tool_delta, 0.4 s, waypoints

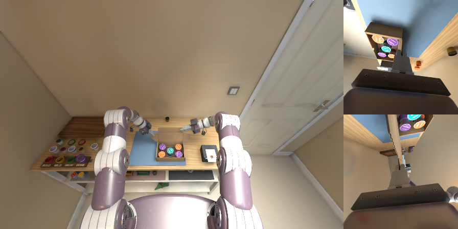R 76 667 543, -91 41 1, 0 3 -100, 2. L -148 731 544, 46 89 0, 1 0 100, 2. Base. Camera 904, 0 69 72, 100 0 0

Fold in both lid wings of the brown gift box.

R502510502516500466503 L500500500500500500502 B500500500
